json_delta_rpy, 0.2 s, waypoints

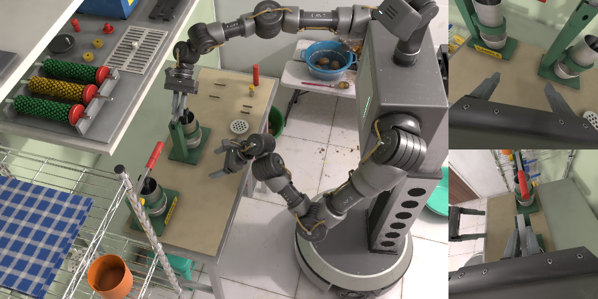R 748 5 246, 13 73 -67, 98 -17 0, 14. L 603 142 141, 77 -3 -64, -4 -100 0, 92. Base. Camera 379 970 1371, 13 -58 -80, -99 -12 -7

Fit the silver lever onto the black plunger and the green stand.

{"right": {"position": {"x": 1.1, "y": -0.3, "z": -2.1}, "rotation": {"roll": -0.8, "pitch": 0.2, "yaw": -0.1}, "grip": 0.07}, "left": {"position": {"x": 0.7, "y": 0.1, "z": -0.2}}}
